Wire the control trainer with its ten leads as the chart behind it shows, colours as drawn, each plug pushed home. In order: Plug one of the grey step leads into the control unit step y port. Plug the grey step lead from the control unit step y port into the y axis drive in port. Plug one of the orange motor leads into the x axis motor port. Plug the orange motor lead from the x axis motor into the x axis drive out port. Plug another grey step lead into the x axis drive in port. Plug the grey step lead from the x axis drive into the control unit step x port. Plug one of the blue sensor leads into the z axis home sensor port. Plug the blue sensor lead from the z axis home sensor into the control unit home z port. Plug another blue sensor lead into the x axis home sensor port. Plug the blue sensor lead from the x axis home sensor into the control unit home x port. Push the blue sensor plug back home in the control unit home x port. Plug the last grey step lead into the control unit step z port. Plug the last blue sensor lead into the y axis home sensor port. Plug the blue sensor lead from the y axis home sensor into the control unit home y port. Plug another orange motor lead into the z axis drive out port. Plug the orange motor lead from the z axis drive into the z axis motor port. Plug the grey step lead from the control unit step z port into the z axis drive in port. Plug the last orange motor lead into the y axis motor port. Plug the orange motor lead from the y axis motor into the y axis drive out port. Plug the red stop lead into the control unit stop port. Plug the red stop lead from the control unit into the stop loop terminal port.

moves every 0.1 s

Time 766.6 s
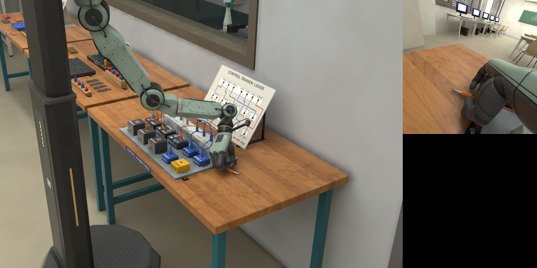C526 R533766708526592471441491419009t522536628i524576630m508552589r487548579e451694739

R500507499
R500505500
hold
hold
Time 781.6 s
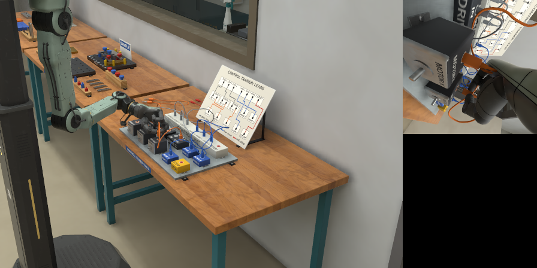C526 R456742749538532413591502541000t523542629i525568632m508554575r487552567e366709711

Rt502514493i502488493
Rt503515492i503486492
R499502500t503517491i503485491
hold
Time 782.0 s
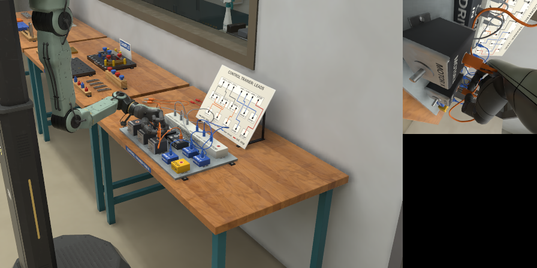C526 R457742749538532413591502541000t524542629i528569632m508554576r487552567e366709711

R499503500i500483490
Ri499483489
hold
Rt503511495i502489494
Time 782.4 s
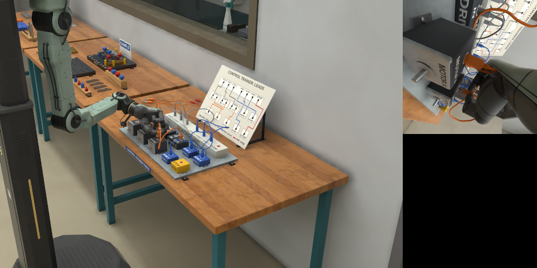C526 R456743749538532413591502541000t522542629i524568632m508554576r487552567e366709711

R500499500t501503499i502497499
R501498500t501500500i502501501
Rt500499499i501501500
Ri501501500
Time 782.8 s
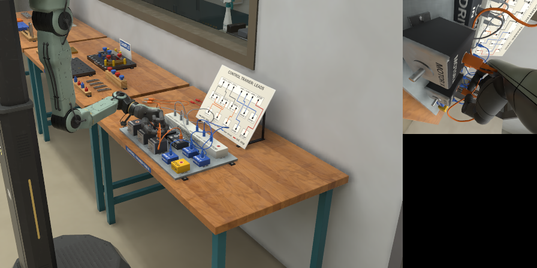C526 R457742749538532413591503541002t523541629i526569633m508554576r487552567e366709711

R500499500t500499500i501502500
R500497499t500496500i501504500
R500494499t500492502i499508499m500499505r500498504
R500492498t499494500i498506498m500500507r500497508
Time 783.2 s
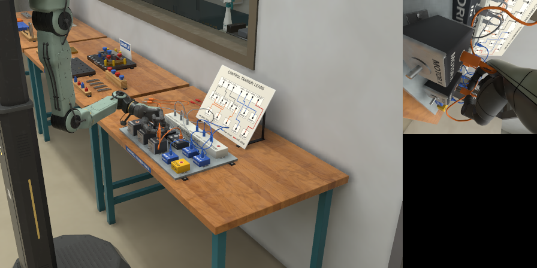C526 R457741749538532413591502541008t523536629i527574632m508554577r487552568e366709710

R500491498t499499500i498502499m500500507r500497508
R500493498t499503499i497499499m500500507r500499507
Rm500499506r500499505
R500499500m500499505r500500503
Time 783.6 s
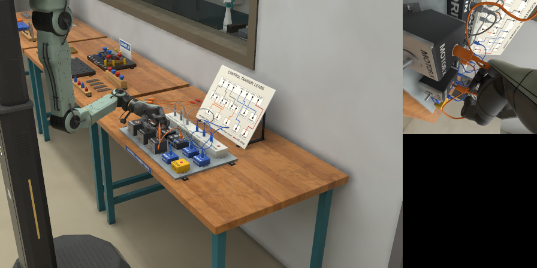C526 R457738748538531413591502541009t522536629i524576631m508553587r487549578e366709710

Rm500500502
Rm500500501r500500501
Rt500501500i500497500
Rt500504500i501495500
Ri501495500
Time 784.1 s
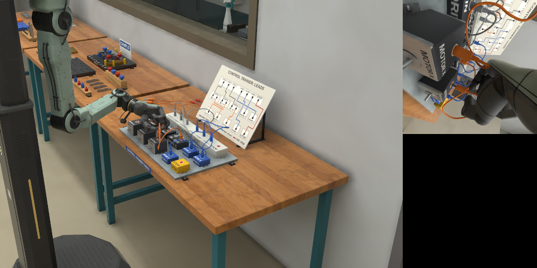C526 R457738748538531413591502541006t522538629i524574631m508552589r487548580e366709710

Ri501495500
Ri500495500
Rt500502500i500495500
Rt500503500i501495500
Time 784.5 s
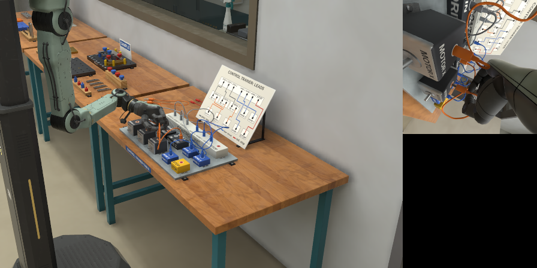C526 R457738748538531413591502541000t522541629i525567631m508552589r487548580e366709710

Rt500504500i501495500
Rt500504500i501495499
Rt500504500i499500500
R500500499t500505498i500495497r500500499
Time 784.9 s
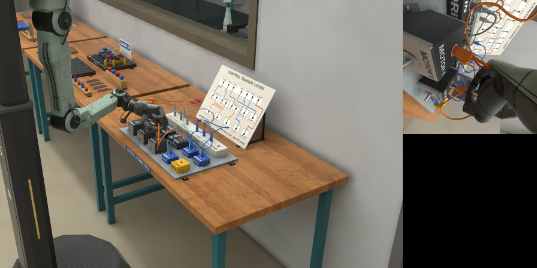C526 R457738748538531413591502541000t522544629i525564631m508552589r487548580e366709710

Rt501511494i502488493m500500497r500500497
Rt503516490i504482489m500500496r500500496
Rt503517490i504483489m500500496r500500496
Rt502514492i503486491m500500496r500500497
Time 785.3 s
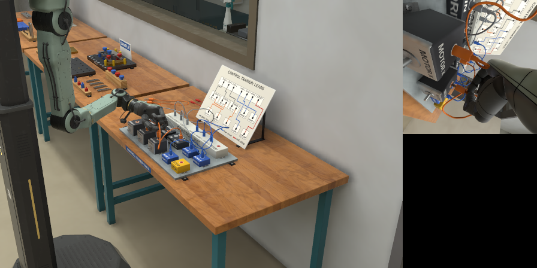C526 R457738748538531413591502541000t522546628i525562630m508552585r487548576e366709710

R500502500t502511495i502489494m500500496r500500497
R500504500t502508496i502491495m500500496r500500497
R499506499t501505498i501494497r500501498
R499508499t501503499i499496498m500501500r500501500
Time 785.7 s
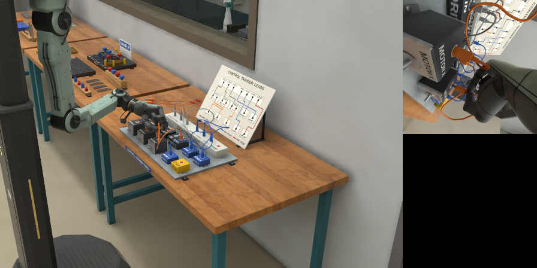C526 R457738748538531413591502541000t522546628i526563631m508553581r487549572e366709710

R500510499m500500502r500501502
R500511498
R500511498m500500503r500500502
R499512497
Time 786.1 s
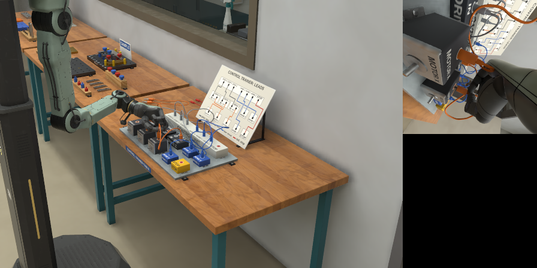C526 R457741749538532413591502541000t519545628i525564631m508553583r487550574e366709710

R500511497
R499511496
R499511496
R499512496
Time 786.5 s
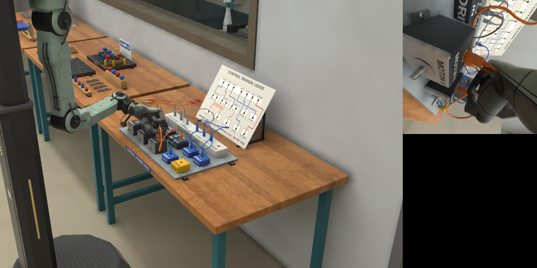C526 R457742749539532413591501541000t519545628i525564631m508553584r487549575e366709710

R499513496
R499514496
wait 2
Rt503503499m500500501r500500501
R499513496t503498500i500501499m500500502r500499502
R499511497t503492501i499510499m500500503r500499504
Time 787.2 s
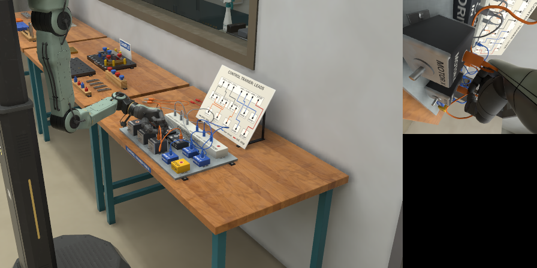C526 R457742748539532414591501541000t520545628i525565631m508553585r487549576e366709710

R500510497t502488501i498514500r500499504
R500507500i498514501m500500503
R501504502t500495500i498513503
R502498503i499505501
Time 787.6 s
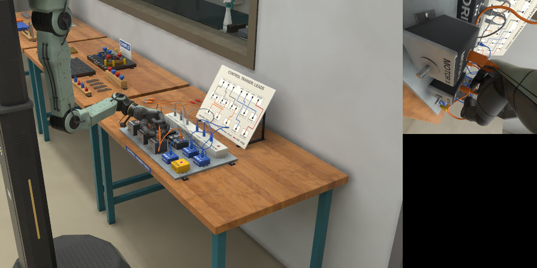C526 R456744748538533413591502541012t522534629i523578630m508553588r487548580e366709710

R499494503i500499500
R497491504
R498489506
R498484508
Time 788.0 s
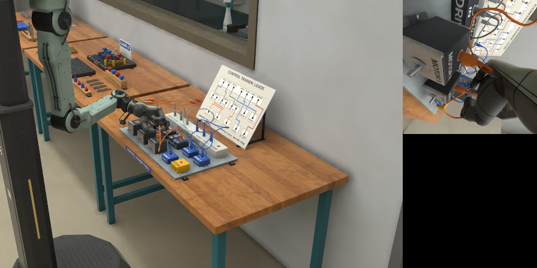C526 R456740750538532413591502541013t522534629i523579630m508553589r487548580e366709711

R497478509
R497472509
R496468509500500501500
R496470510500497502500
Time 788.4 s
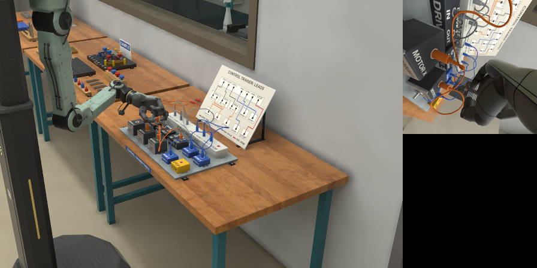C526 R454728754539532413591503542013t522534629i523579630m508553589r487548580e367709713

R497474511500495503500
R497481511500492505500
R496487512500489507500
R496493512500487508500
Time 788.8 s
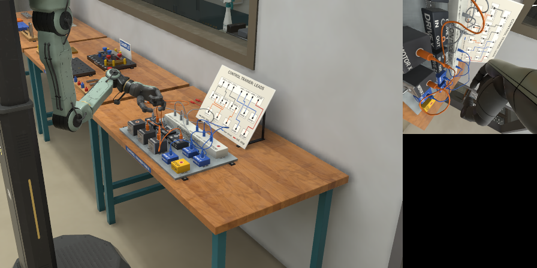C526 R453719759547535419584510553013t522534629i523579630m508553589r487548580e367709712

R497498512501486509500
R497499512501486509500
R497499513501485509500
R497499513501485509500
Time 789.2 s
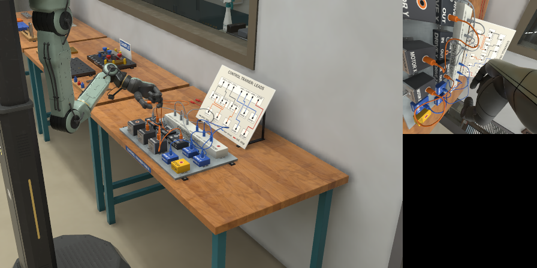C526 R452719765558543431569520570013t522534629i523579630m508553589r487548580e365709709

R497499512501485510500
R497499513501485510500
R497499513502485509500
R497499513502485509500
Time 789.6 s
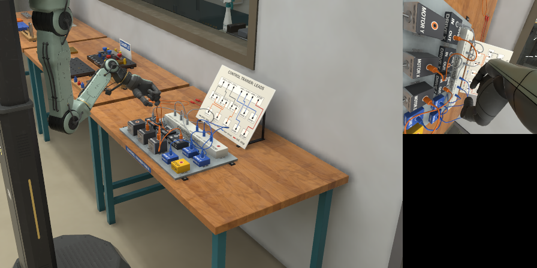C526 R451719772565553446547527584013t522534629i523579630m508553589r487548580e364709707

R497500512501485510500
R497500512501485510500
R498499512501486510500
R498499511501486509500
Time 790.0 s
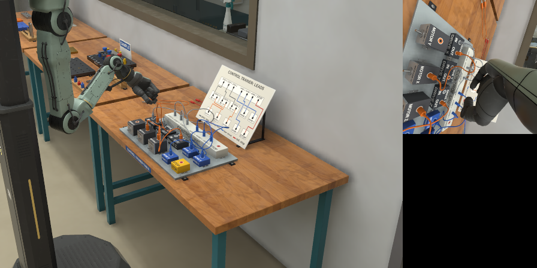C526 R449719778567563462523532592013t522534629i523579630m508553589r487548580e365709709

R498500511502486509500
R498499509502488508500
R498499507501490506500
R499500504500493504500
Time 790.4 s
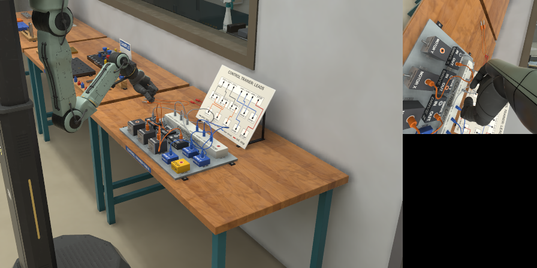C526 R448719783566571476501531595013t522534629i523579630m508553589r487548580e367709712

R500501502500497503500
R500500501500499502500
hold
hold
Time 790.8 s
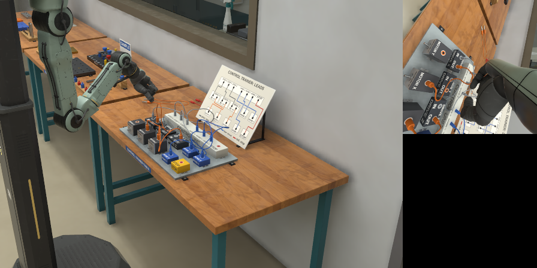C526 R448719783564573478497532595013t522534629i523579630m508553589r487548580e368709713

hold
B503500500
B512500500
B524500500
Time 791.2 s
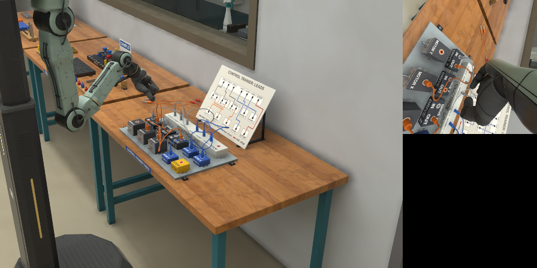C526 R449718784565573478497531595013t522534629i523579630m508553589r487548580e370709714

B535500500
B544500499
B551500499
B554500500
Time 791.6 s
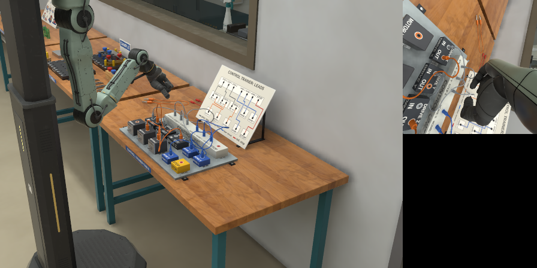C526 R468719796564573478497532595013t522534629i523579630m508553589r487548580e386709724

B554500500
B551500499
B545500499
R499500500 B536500500
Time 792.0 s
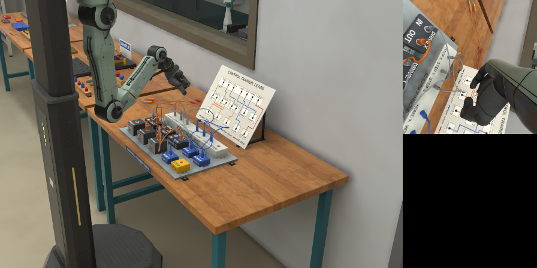C526 R487719807564573477497532595013t522534629i523579630m508553589r487548580e405709735

B525500500
B513500500
hold
hold
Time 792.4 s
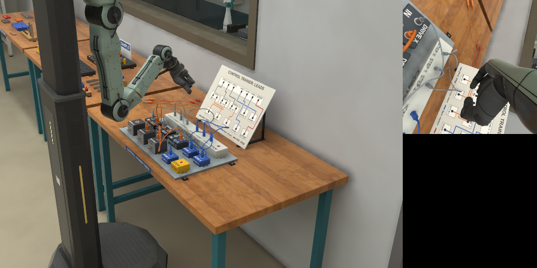C526 R491719810564573477497532595013t522534629i523579630m508553589r487548580e411709739

hold
hold
hold
hold
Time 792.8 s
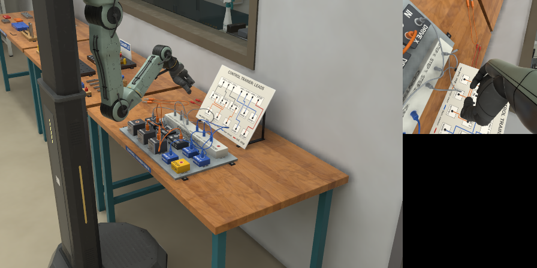C526 R491719810564573477497532595013t522534629i523579630m508553589r487548580e411709739

hold
R499496501500499500500
R499492503500498501500
R499489507500496503500
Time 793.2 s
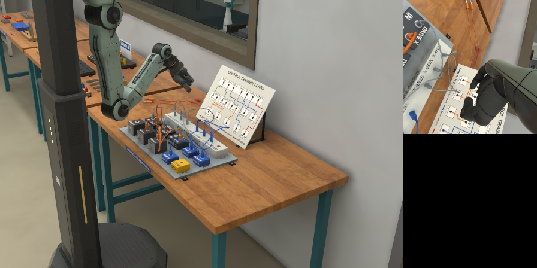C526 R490717811564574479495531595013t522534629i523579630m508553589r487548580e411709740

R499486510500493505500
R497485514501490507500
R496486517501487508500
R496490519501486509500
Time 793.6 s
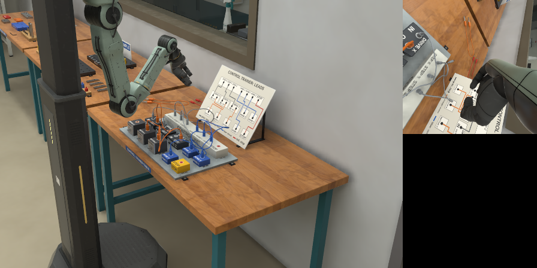C526 R488711818559580490476529593013t522534629i523579630m508553589r487548580e419707748

R497494520501485510500
R496497520501485510500
R496500520501485510500
R496503520501484510500
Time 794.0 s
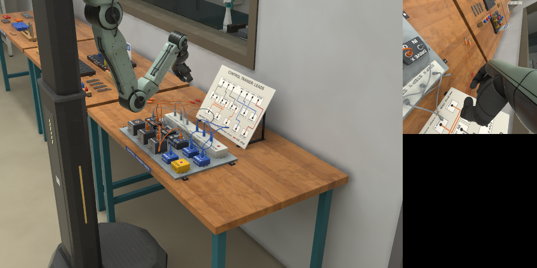C526 R486710827547588503451523584013t522534629i523579630m508553589r487548580e428705755

R496505521501484510500
R496507521501485511500
R496509520501485511500
R496512520502485510500
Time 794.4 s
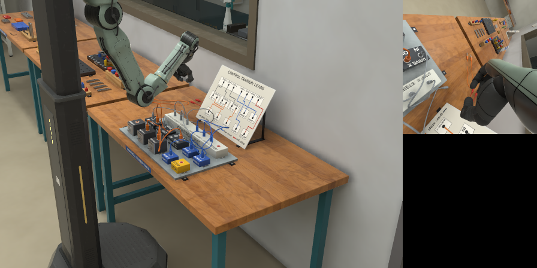C526 R483714837531594514430513570013t522534629i523579630m508553589r487548580e436701762

R496516520502485510500
R496520519502485510500
R496525518502485509500
R496532517501486509500
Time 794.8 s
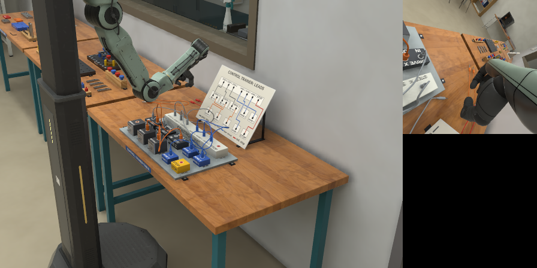C526 R480724846513597520415500552013t522534629i523579630m508553589r487548580e442697767

R497537515501487508500
R498541511501490506500
R498543507501493504500
R499542504501496502500
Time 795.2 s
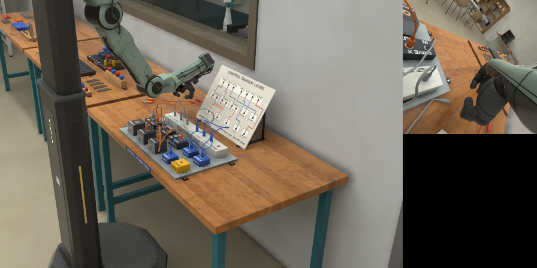C526 R479743850500598522408492539013t522534629i523579630m508553589r487548580e446694771

R500538501
R500531500
R500524500500500500500
R500515500
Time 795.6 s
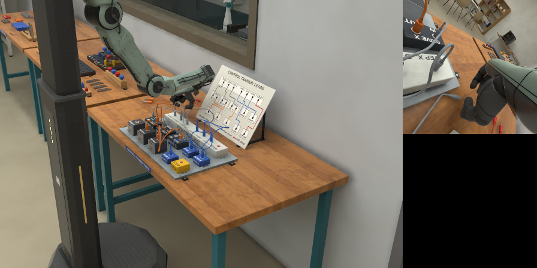C526 R479756851499598522408491538013t522534629i523579630m508553589r487548580e447693772

R500509500
hold
R500501500
hold
hold
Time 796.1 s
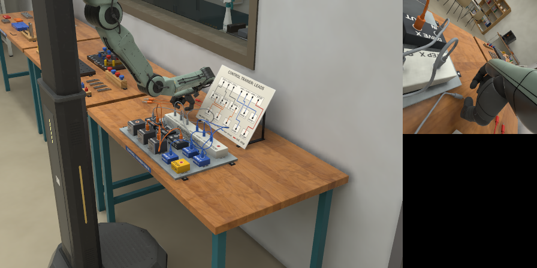C526 R479758851500598522408491539013t522534629i523579630m508553589r487548580e447693772

R500504500t500501500i500499500
R500508499t500502499i500498499
R500512499t500501500i500499500
R500516500t500501500i500499500
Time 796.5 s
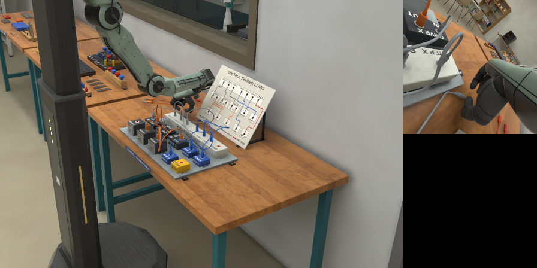C526 R479761851500598522408491538011t522535628i523578630m508553589r487548580e447693773

R500516500501500499500t500503499i500497499m500500498r500501498
R500513500t500500501i500500501m499500500r500501500
R500511499t500499501i500501501r500500501
R500509500
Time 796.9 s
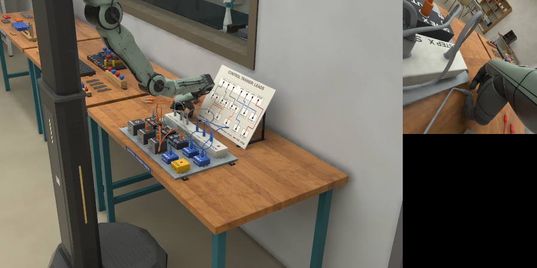C526 R479767851500597523408491538010t522536629i523577631m508553589r487549579e448692773

R500506500m500500501
R500503500
R500503500
hold
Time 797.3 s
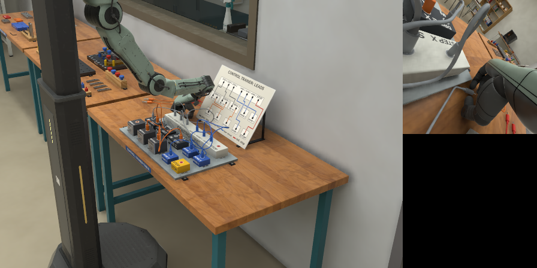C526 R479768851501597523408492538010t522536628i523578631m508553590r487548580e448692774

hold
Rt500503501i500496500
Rt500504501i500494500
hold
Ri501494499
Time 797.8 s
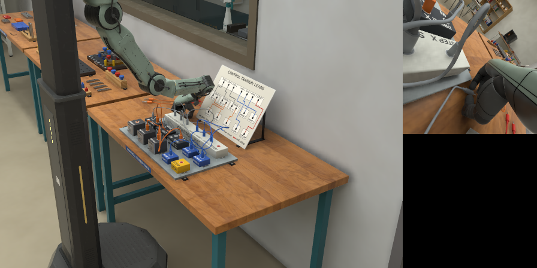C526 R479768851501597523408492538005t522539628i524573631m508553590r487548580e448692774

Ri501495500
Rt501501500i501495500
Rt500502500i500495500
Rt500504500i500495500
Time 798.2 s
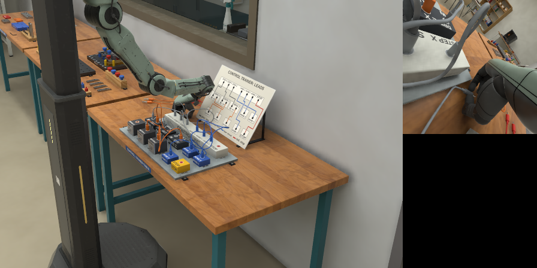C526 R479768851501597523408492538001t522540628i525568630m508553590r487548580e448692774

Rt501500500i500499500
Rt501502499i501498499m500500498r500500497
Rt501503498i501498498m500500496r500500496
Rt500504499i500496499
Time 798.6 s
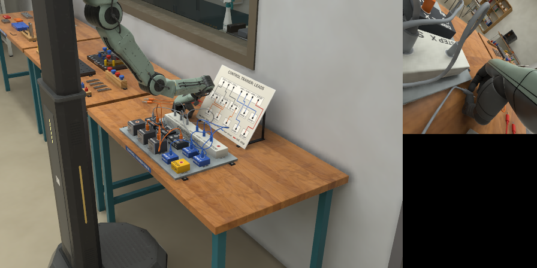C526 R479768851501597523408492538000t522541628i525568630m508553587r487548577e448692774

Ri500496499m500500496r500500496
Rm500500496
Rt501503499m500500496r500500497
R500502500t501505498i501495498m500500496r500501497
